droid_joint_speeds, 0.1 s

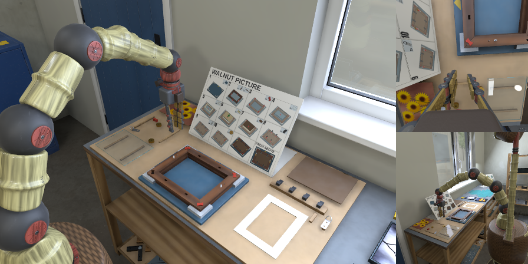R joints -13 25 23 73 -1 60 105, 684 143 879, 0 -1 -100, -100 4 0, 27. Torso joints 80. Camera -37 -628 1597, 61 54 -58, 66 -75 -2

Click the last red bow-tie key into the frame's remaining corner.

[-0.24, 0.26, -0.11, -0.30, -0.01, 0.15, -1.22, 0.80, 0.000]
